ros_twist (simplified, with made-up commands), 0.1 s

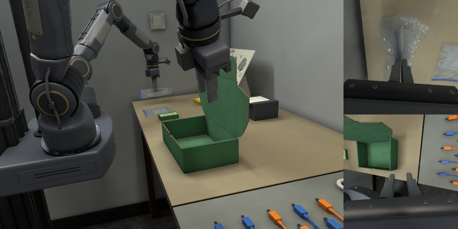R 370 -415 1058, 23 43 -87, 12 -90 -41, 25. L 436 553 878, 0 0 -100, -2 -100 0, 3. Base. Camera 179 -904 1173, 22 93 -29, 97 -25 -8

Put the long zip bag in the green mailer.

right_twist: {linear: {x: 0.000, y: 0.000, z: 0.000}, angular: {x: 0.00, y: 0.00, z: 0.00}}
right_gripper: {position: 0.025}
left_twist: {linear: {x: 0.000, y: 0.000, z: 0.000}, angular: {x: 0.00, y: 0.00, z: 0.00}}
left_gripper: {position: 0.001}
cmd_vel: {linear: {x: 0.000, y: 0.000}, angular: {z: 0.00}}
